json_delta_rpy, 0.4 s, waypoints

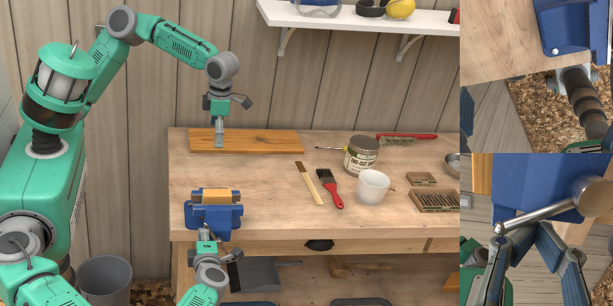R 439 -75 80, -1 99 -13, 0 -13 -99, 0. L 484 157 252, 0 0 -100, 0 -100 0, 116. Base. Camera 314 -1051 964, 15 83 -53, 99 -12 9

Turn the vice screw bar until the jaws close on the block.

{"right": {"position": {"x": 5.9, "y": 0.4, "z": 6.6}, "rotation": {"roll": 0.1, "pitch": -0.1, "yaw": 0.0}}, "left": {"position": {"x": 0.0, "y": 0.3, "z": 0.0}}, "base": {"forward": 0.0, "left": 0.1, "turn_left": 0.0}}
